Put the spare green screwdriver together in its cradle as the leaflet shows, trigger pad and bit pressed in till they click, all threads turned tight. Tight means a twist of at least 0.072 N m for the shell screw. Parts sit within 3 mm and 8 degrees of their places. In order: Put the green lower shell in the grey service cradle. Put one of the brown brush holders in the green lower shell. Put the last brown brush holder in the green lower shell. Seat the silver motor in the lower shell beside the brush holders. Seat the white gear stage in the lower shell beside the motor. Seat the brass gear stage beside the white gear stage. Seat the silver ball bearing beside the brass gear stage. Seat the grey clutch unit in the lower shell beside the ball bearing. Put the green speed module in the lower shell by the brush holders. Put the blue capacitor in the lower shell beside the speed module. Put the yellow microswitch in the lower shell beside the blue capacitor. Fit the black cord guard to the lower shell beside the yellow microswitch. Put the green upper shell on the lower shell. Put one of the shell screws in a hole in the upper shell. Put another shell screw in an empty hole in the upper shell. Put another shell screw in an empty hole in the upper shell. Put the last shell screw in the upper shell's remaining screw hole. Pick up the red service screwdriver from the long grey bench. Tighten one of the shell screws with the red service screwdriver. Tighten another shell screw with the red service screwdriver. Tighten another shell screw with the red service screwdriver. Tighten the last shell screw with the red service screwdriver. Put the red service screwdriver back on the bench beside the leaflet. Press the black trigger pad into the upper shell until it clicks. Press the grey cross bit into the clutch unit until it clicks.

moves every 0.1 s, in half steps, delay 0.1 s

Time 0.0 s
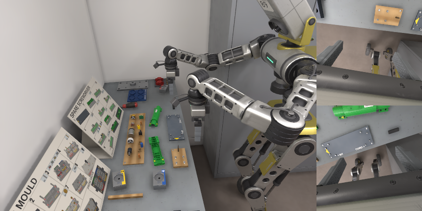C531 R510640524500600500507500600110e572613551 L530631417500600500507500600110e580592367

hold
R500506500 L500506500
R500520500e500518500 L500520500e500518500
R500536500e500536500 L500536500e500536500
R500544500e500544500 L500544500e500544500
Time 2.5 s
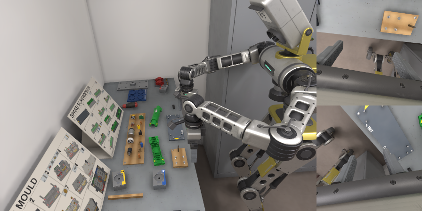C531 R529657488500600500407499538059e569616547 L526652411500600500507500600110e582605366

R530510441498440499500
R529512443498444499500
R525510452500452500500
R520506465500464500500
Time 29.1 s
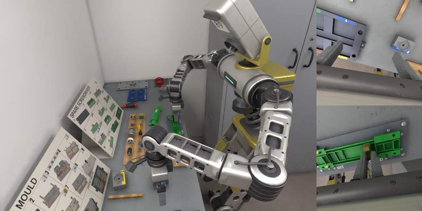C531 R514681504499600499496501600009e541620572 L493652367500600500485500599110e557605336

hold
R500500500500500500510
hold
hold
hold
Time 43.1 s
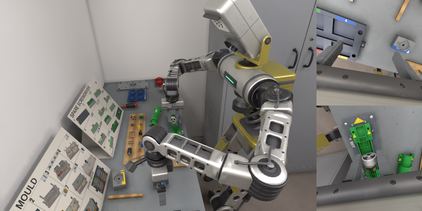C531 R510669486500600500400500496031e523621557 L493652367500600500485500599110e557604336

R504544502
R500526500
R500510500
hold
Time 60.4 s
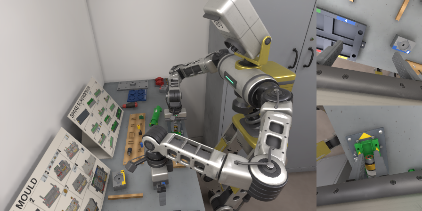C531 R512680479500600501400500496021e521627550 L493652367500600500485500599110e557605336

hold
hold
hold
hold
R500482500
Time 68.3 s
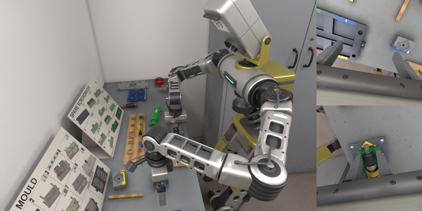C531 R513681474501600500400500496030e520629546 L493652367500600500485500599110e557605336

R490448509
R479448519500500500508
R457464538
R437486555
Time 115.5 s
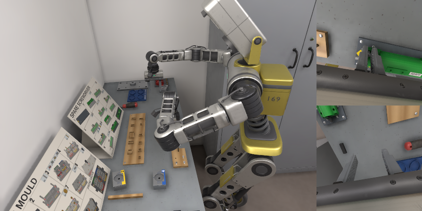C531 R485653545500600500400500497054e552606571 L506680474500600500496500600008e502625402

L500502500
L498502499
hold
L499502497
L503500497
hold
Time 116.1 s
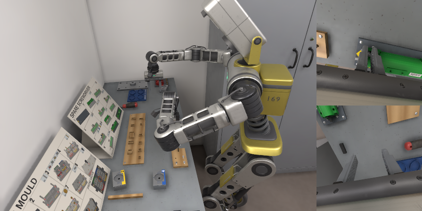C531 R485653545500600500400500497054e552606571 L506680474500600500496500600008e502625402

L504500500
L504500502
L501500503
hold
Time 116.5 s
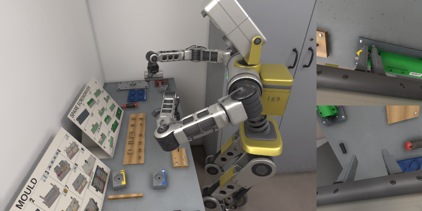C531 R485653545500600500400500497054e552606571 L507680474500600500496500600008e502626402

L497500501
L496500498
L498500499
L501502498
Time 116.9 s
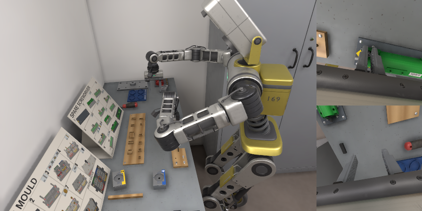C531 R485653545500600500400500497054e552606571 L506680474500600500496500600008e502626402

hold
hold
hold
L500500500500500500510
hold
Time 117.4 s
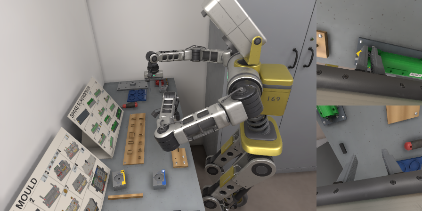C531 R485653545500600500400500497054e552606571 L506680474500600500496500600008e502626402

hold
hold
hold
hold
R498500519 L500482500
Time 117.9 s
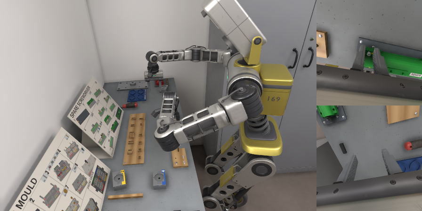C531 R485653545500600500400500497054e552606571 L506680474500600500496500600018e502626402

R498500540 L501464498
R497498566 L500452489
R496498583 L500452474500500500503
R495498592 L501468444
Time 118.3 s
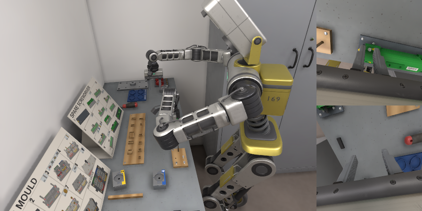C531 R485653553500600500400500497054e554606573 L506674473500600500496500600018e501623401

R496498590 L503486418
R495498570 L505498404
R498498549 L506500402
R500500526 L504500401
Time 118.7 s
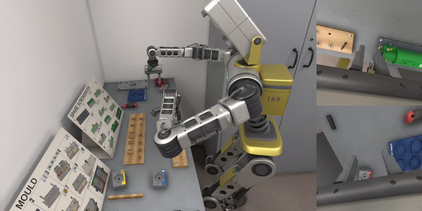C531 R484652571500600499400500497054e555605574 L507670457500600500496500600021e503620385

L505502404
L505502404
R500500500 L503502408
L504514425
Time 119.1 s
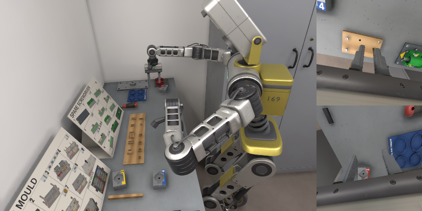C531 R484652574500600499400500496054e556605574 L508670437500600500496500600021e512616364

L503528449
L500536474
L499536493
L500524500
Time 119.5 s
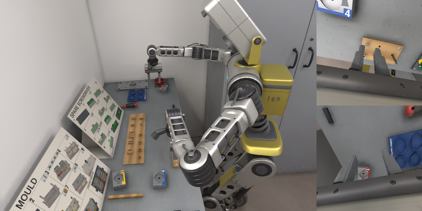C531 R484652575500600500400500497054e556605574 L508675425500600500496500600021e521613354

hold
hold
hold
L499510497
L498522495
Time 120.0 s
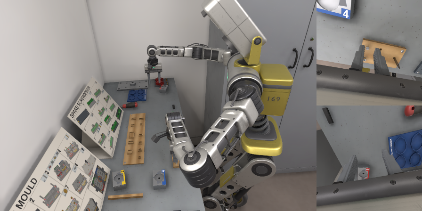C531 R484652575500600500400500497054e556605574 L508678425500600500496500600021e521615354

L498528495
L499524497
L500514500
hold
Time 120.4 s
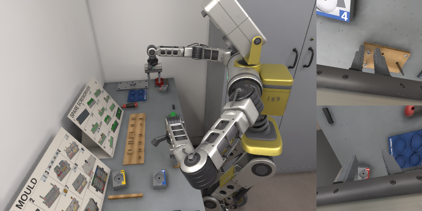C531 R484652575500600500400500497054e556605574 L508683424500600500496500600021e522616354

hold
L500500500500500500486
hold
hold
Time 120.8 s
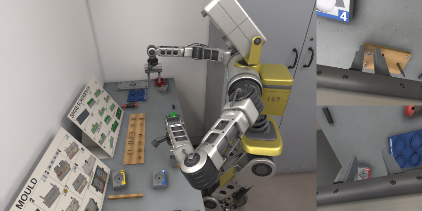C531 R484652575500600500400500497054e556605574 L508683424500600500496500600009e522616354

hold
hold
L500500500500498500497
L500500500500498500505
L500500500500500500500
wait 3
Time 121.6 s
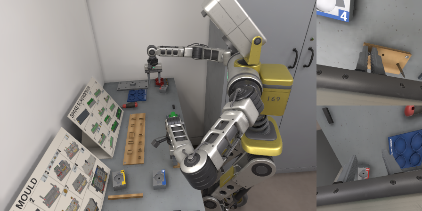C531 R484652575500600500400500497054e556605574 L508683424500600500496500600008e522616354

L500480500
L500458500
L499440502
L499434508
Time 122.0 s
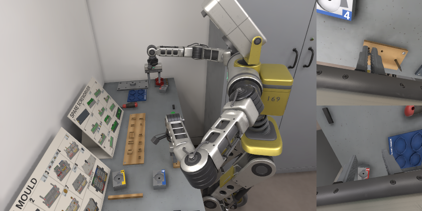C531 R484652575500600500400500497054e556605574 L508677424500600500496500600008e522615354

L499444532
L498462560
L495480587
L496494603
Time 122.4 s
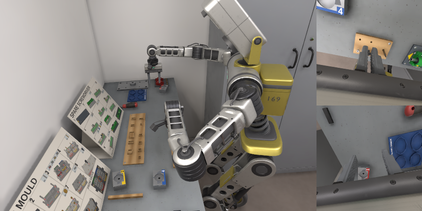C531 R484652575500600500400500497054e556605574 L508667433500600500496500600008e516613359

L496500609
L496500609
L496500609
L494500609
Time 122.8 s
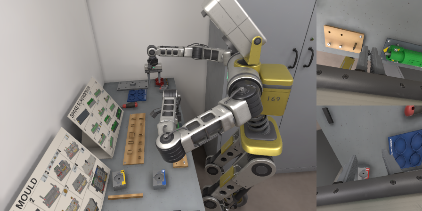C531 R484652575500600500400500497054e556605574 L507667456500600499496501600008e504619382

L494500609
L496500609
L496500609
L494500609
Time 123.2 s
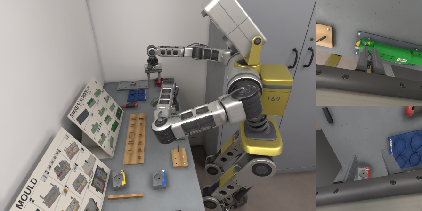C531 R484652575500600500400500497054e556605574 L506667480500600499496501600008e500620406

L494500609
L494500609
L495500607
L495504601
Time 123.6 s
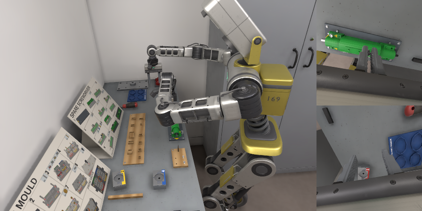C531 R484652575500600500400500497054e556605574 L505667503501600499496501600008e502618429

L496520579
L497536551
L497546523
L497544507
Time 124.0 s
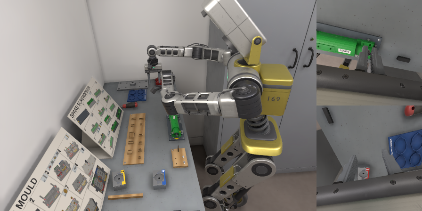C531 R484652575500600500400500497054e556605574 L505672518500600499496501600008e509616445

L498528499
hold
L498502499
L500500500500498500500
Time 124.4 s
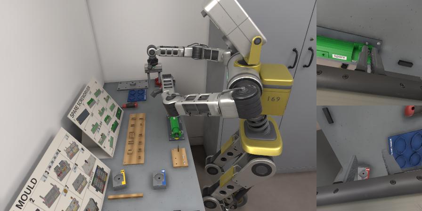C531 R484652575500600500400500497054e556605574 L504677518500600500496500600008e511619446

L500500500
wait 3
L500500500
L502502501
L502508501
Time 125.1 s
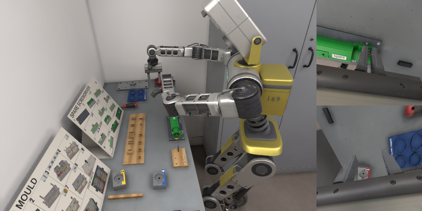C531 R484652575500600500400500497054e556605574 L504677518500600500495500600008e511619446

L502514501
L500516500
L500514500
L500510500
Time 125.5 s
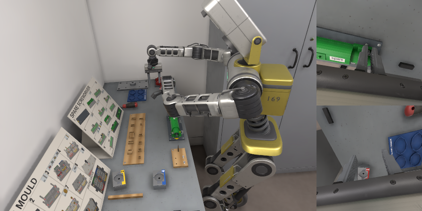C531 R484652575500600500400500497054e556605574 L504679518500600500495500600008e511620446

hold
hold
hold
L500500500500500500510
hold
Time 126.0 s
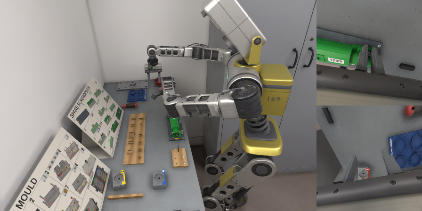C531 R484652575500600500400500497054e556605574 L504680518500600500495500600008e511620447

hold
hold
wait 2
L500480500
L501462498
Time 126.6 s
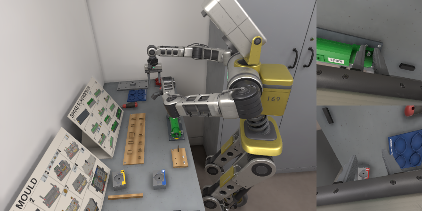C531 R484652575500600500400500497054e556605574 L504680518500600500495500600018e511620447

L503452484
L506452466500500500503
L512468438
L515490415e469518416
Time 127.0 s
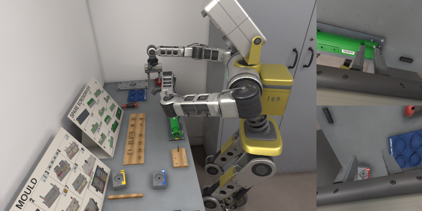C531 R484652575500600500400500497054e556605574 L505670513500600500495500600021e508617442

L518500403
L520502400
L521502398
L521502398
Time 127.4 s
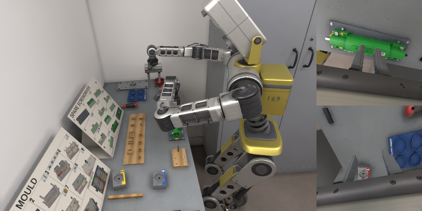C531 R484652575500600500400500497054e556604574 L509670492499600501495499600021e501620423

L520502400
L520502400
L520502400
L521502398
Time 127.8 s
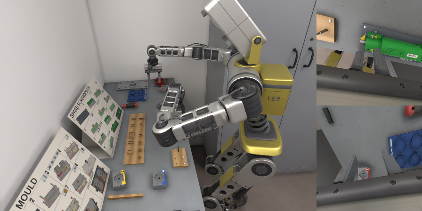C531 R484652575500600500400500497054e556604574 L513669471499600500495500600021e500621403

L521502398
L518502399
L517502401
L519504406
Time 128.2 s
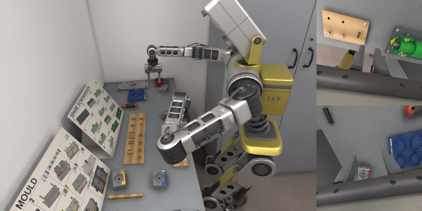C531 R484652575500600500400500497054e556604574 L517670449500600500495500600021e505619381

L517514422
L511526444498502499500
L504536471
L501538492
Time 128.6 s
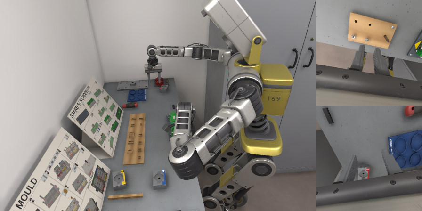C531 R484652574500600500400500497054e556604574 L520673434500600500496500600021e514617363

L500526500
hold
hold
hold
L497510497
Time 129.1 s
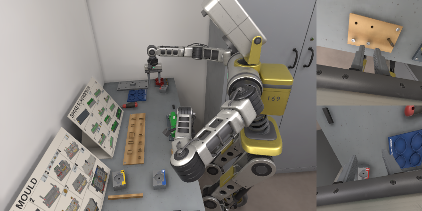C531 R484652575500600500400500497054e556604574 L520678434500600500496500600021e515619362

L496520494
L498526495
L499524497
L500514500
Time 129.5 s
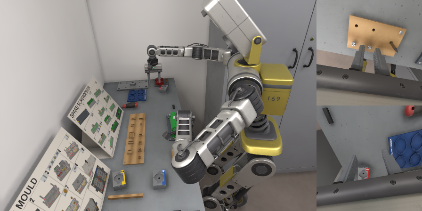C531 R484652575500600500400500497054e556604574 L520682433500600500496500600021e516620362

hold
hold
L501500498500500500486
hold
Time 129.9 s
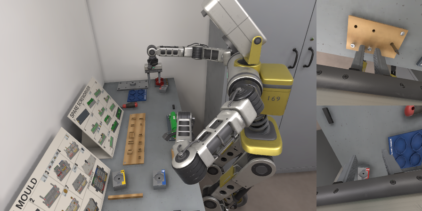C531 R484652575500600500400500497054e556604574 L520683433500600500496500600016e517620362

hold
hold
L500500500500500500497
L500500500500500500505
hold
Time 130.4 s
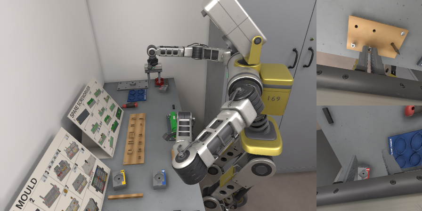C531 R484652575500600500400500497054e556604574 L520683433500600500496500600008e517620361

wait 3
L500482500
L499462502
L497444501
L498438505
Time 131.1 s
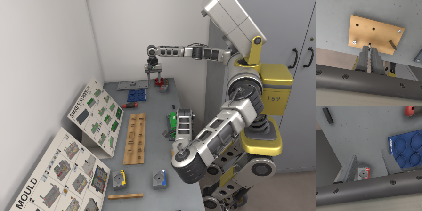C531 R484652575500600500400500497054e556604574 L520678433500600500496500600008e516619361

L500444524
L501456546
L498474574
L498492593
